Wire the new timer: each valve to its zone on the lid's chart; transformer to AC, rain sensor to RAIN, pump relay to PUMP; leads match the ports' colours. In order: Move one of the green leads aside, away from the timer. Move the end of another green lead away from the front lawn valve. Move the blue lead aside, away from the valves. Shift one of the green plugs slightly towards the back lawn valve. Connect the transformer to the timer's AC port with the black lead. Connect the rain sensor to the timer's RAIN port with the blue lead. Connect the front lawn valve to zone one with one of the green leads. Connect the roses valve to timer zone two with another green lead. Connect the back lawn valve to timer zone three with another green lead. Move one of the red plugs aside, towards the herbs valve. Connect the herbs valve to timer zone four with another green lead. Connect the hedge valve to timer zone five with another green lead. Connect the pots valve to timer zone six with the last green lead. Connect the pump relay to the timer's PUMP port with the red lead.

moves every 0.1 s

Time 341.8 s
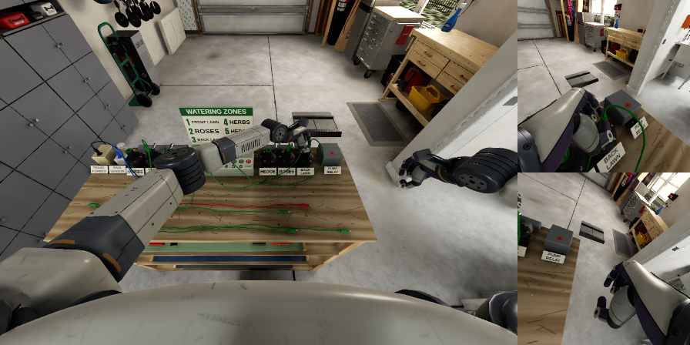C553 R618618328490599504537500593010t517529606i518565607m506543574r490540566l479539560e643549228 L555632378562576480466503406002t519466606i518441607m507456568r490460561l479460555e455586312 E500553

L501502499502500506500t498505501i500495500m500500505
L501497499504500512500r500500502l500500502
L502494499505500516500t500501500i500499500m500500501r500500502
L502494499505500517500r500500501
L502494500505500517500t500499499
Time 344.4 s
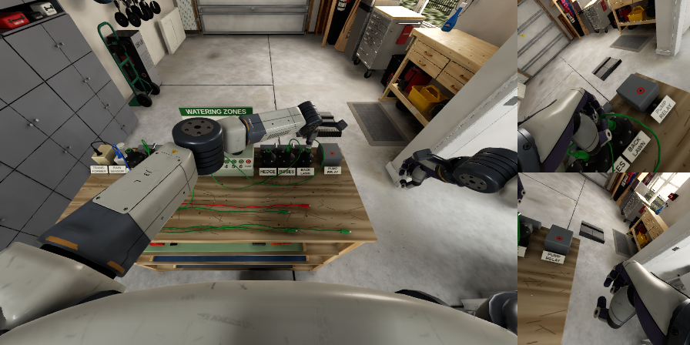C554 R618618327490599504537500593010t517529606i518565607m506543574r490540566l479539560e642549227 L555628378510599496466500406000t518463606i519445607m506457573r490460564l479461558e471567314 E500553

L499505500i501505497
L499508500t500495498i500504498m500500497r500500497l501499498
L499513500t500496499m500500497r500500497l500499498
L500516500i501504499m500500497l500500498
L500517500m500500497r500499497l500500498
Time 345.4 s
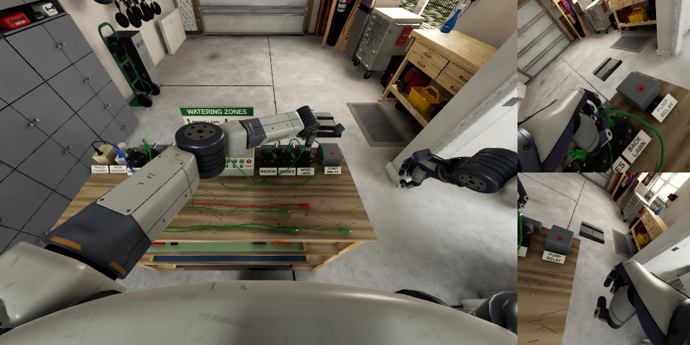C553 R618618328490599504537500593010t517529606i518565607m506543574r490540566l479539560e643549229 L555631379511599497466501406000t519463604i521444606m507456564r490459557l478459552e472570314 E500553

Lt501485494i501514493m500499499r499499499
L501510500
L500505500t502486494
L500500501
L500496500t503487494i503513493r500499500
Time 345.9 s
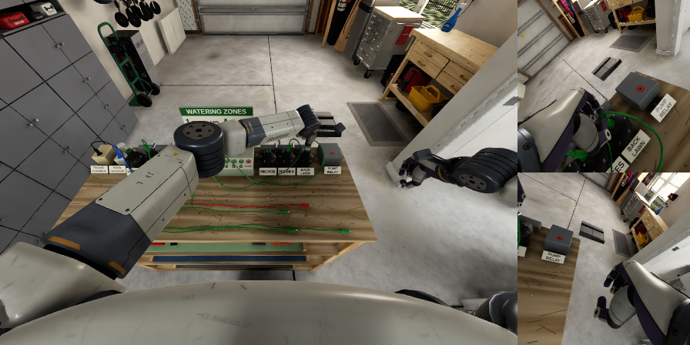C554 R618618328490599504537500593010t517529606i518565607m506543574r490540566l479539560e643549228 L554630378510599496466500406000t517463605i519445607m507455563r490458556l478458551e471569314 E500553

L500494500t502491496i502508495m500501502r500500502l501501501
L499494500t501501499i500498498m500501506r500501503l500501503
L495493502t500508501i499491500m500501509r500502508l501503506
L489492504t500509501i498490501m500499507r500501505l501502507
L484489506m500500502
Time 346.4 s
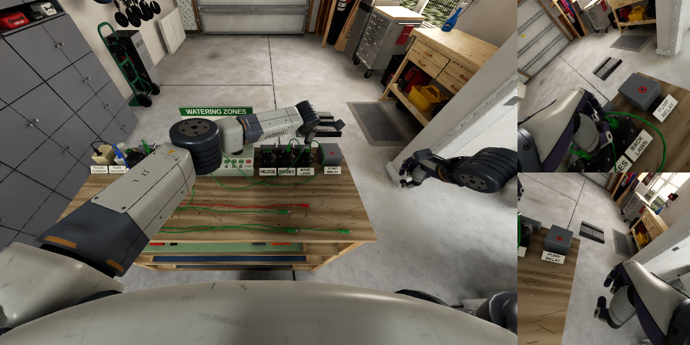C553 R618618328490599504537500593010t517529606i518565607m506543574r490540566l479539560e642549228 L552627379510599496466500406006t517468606i518438607m507456571r490459563l479461557e468568315 E500553

L483485506m500500502r500500502l500500502
L485479506r500500502l500500501
L488477501m500500503r500500502
L486481486
L481489470r500501501
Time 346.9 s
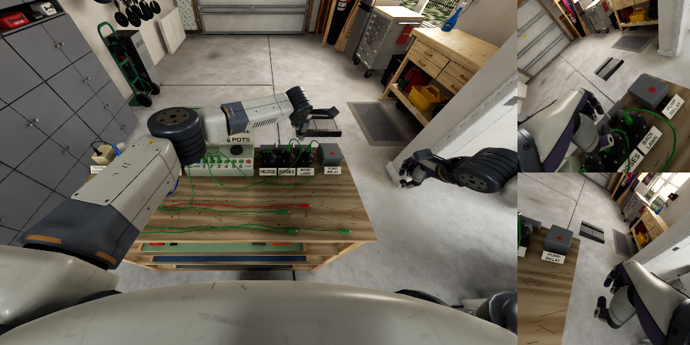C554 R618618327490599504537500593010t517529606i518565607m506543574r490540566l479539560e643549227 L546618380510599496466500406010t517471607i517435608m507456574r490459565l479461560e458563317 E500553

L473494461500498500500
L466495460500495500500e452491502
L460495462499494500500
L457496465499493500500
L454498469499492500500
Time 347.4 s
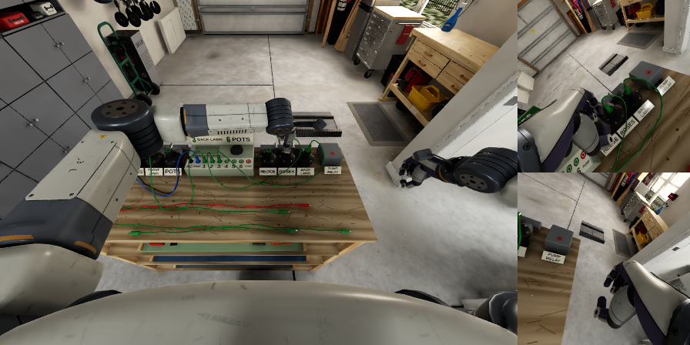C554 R618618327490599504537500593010t517529606i518565607m506543574r490540566l479539560e643549227 L527614360511599498473501404010t518471607i517435608m507456574r490460566l479461560e434560318 E500553

L451499472499492501500
L449500475499493501500e454496488
L448500478499493500500e454495485
L447501481499492500500e454496482
L446501483499492500500
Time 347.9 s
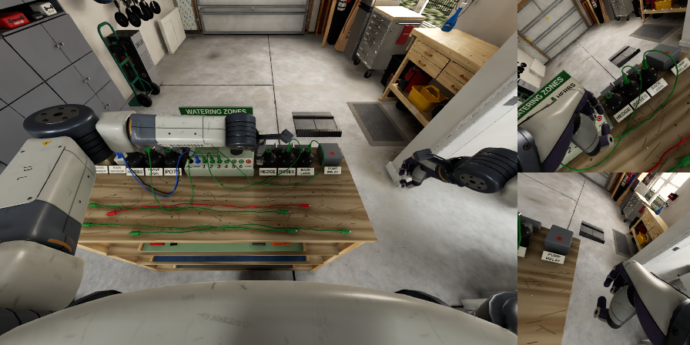C554 R618618327490599504537500593010t517529606i518565607m506543574r490540566l479539560e643549227 L502614348511599499487501401010t518471607i517435608m507456574r490460566l479461560e410559311 E500553

L446502484499493501500
L446502486500493501500
L446502488500492501500e456497469
L446502489499492500500e460497466
L446502490499493500500e460495462
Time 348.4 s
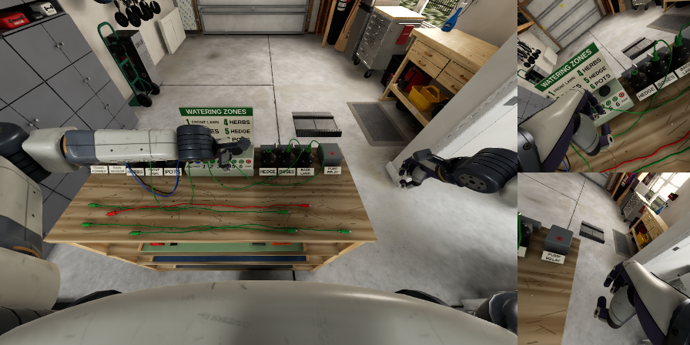C554 R618619327490599504537500593010t517529606i518565607m506543574r490540566l479539560e643549227 L474615341511599500500500400010t518471607i517435608m507456574r490460566l479461560e387558296 E500553

R498500500 L445503492500493500500
R489499501 L445503493500493500500
R479498503 L445503493500492501500
R469497505 L445503494500492501500
R461497506 L445503495500492500500
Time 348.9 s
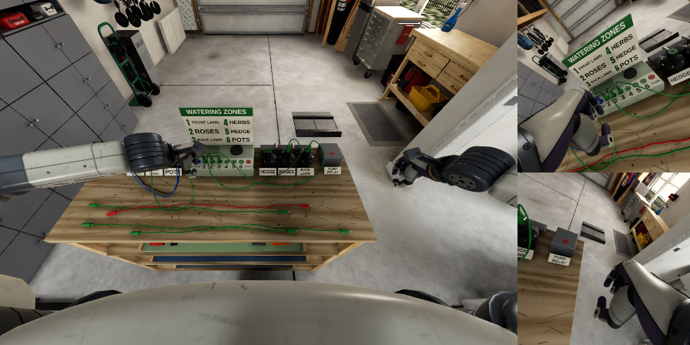C554 R610618329490599504537500593010t517529606i518565607m506543574r490540566l479539560e643551231 L446616337510599502514501401010t518471607i517435608m507456574r490460566l479461560e370558273 E500553

R455497506 L445504497499493500500
R453498506 L445504497499493500500
R451500507 L445504497500493500500
R451501507 L445504497500492500500
R452503506 L445504498500492500500
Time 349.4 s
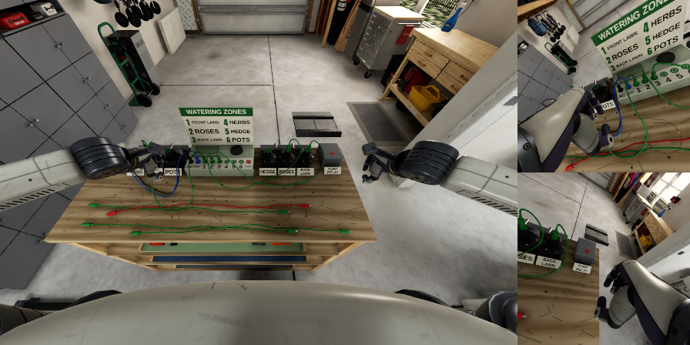C554 R586617332490599504537500593010t517529606i518565607m506543574r490540566l479539560e641559249 L417618335511599503527500404010t518471607i517435608m507456574r490460566l479461560e362556250 E500553

R454504506 L446504499500493500500
R458505506 L450503500500494500500
R463505505 L455503500500494501500
R471504504 L463503500
R478504503 L473502499500498500500
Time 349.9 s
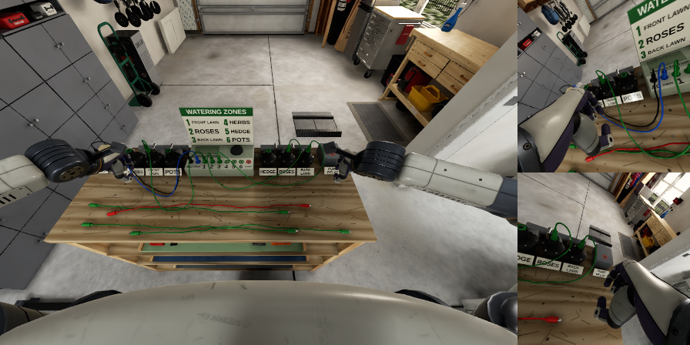C554 R566619334490599504537500593010t517529606i518565607m506543574r490540566l479539560e634568268 L393620335510599503536500407010t518471607i517435608m507456574r490460566l479461560e360554237 E500553

R488502502e492503514 L485500500
L495500500501499500500
hold
R501500500500500500500
R500500500 L499500499499500501500
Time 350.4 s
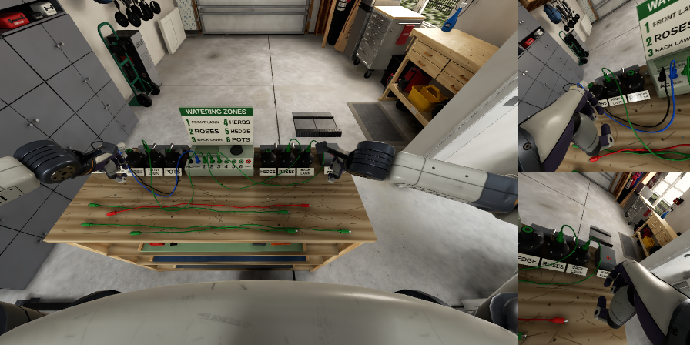C554 R563620335490599504537500593010t517529606i518565607m506543574r490540566l479539560e633569271 L389620335510599504538500407010t518471607i517435608m507456574r490460566l479461560e360553235 E500553

L491503494497501506500
L481506489496501512500
L476508485495501516500
L475510484494501518500
L476511484493502519500
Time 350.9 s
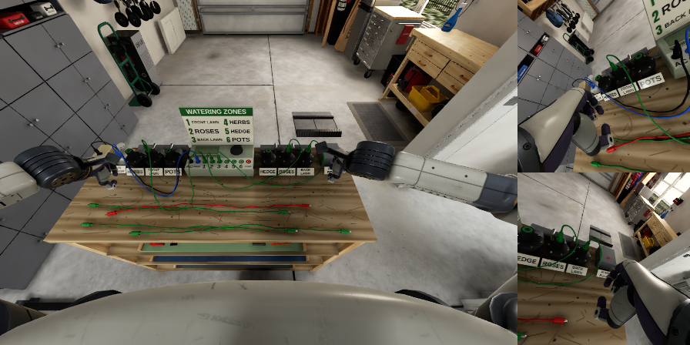C554 R563620335490599504537500593010t517529606i518565607m506543574r490540566l479539560e633569271 L379623329490599497536501407010t518471607i517435608m507456574r490460566l479461560e360553234 E500553

L477513485493502520500
L477516486493502520500
L479518487493501519500
L480520487493501519500
L482522488493502519500
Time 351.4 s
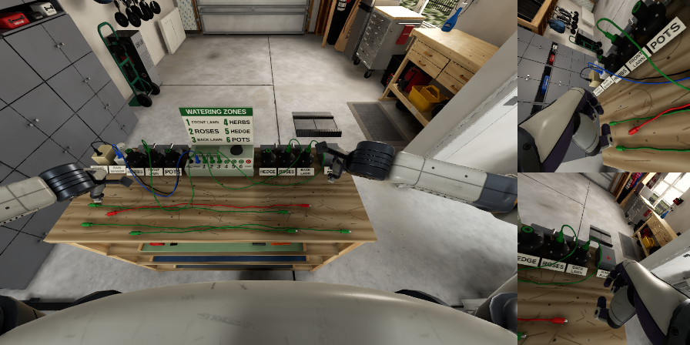C554 R563620335490599504537500593010t517529606i518565607m506543574r490540566l479539560e633569271 L368630322460591487533501406010t518471607i517435608m507456574r490460566l479461560e360554237 E500553

L484524490493502519500
L487527492493502519500
L490529494493501519500e504514531
L493530495494501518500e506514534
L495528498496501514500
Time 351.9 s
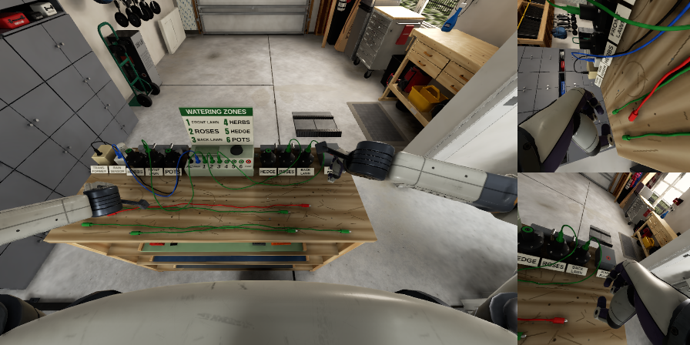C554 R563620335490599504537500593010t517529606i518565607m506543574r490540566l479539560e633569271 L360643317432570479530500405010t518471607i517435608m507456574r490460566l479461560e362560249 E500553

L498525498497501508500
L499516499
L500506499
L500500500500500500500
hold
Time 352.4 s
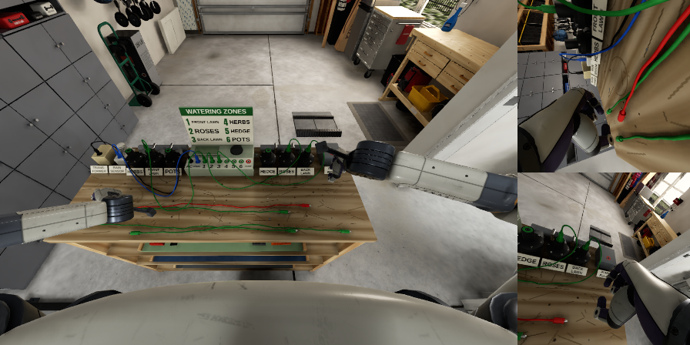C554 R563619335490599504537500593010t517529606i518565607m506543574r490540566l479539560e633569271 L358650316425562477529500404010t518471607i517435608m507456574r490460566l479461560e363564255 E500553

L500501500
L500507500
L500513500
L500516500
L500516501
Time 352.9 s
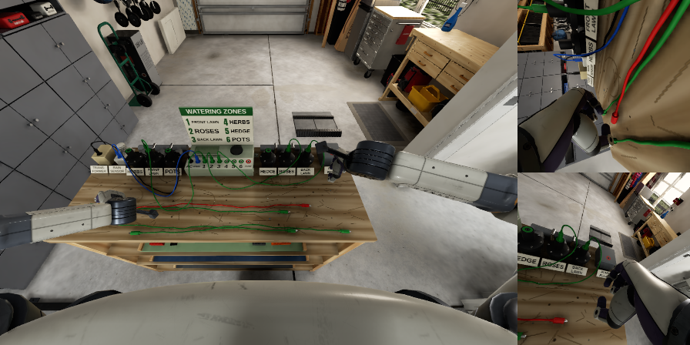C554 R563619335490599504537500593010t517529606i518565607m506543574r490540566l479539560e633568271 L358655316425562477529500404010t518471607i517435608m507456574r490460566l479461560e364566257 E500553

L500514501
L500512500
L500510500
L500508500t500495500i501505500
L500507500
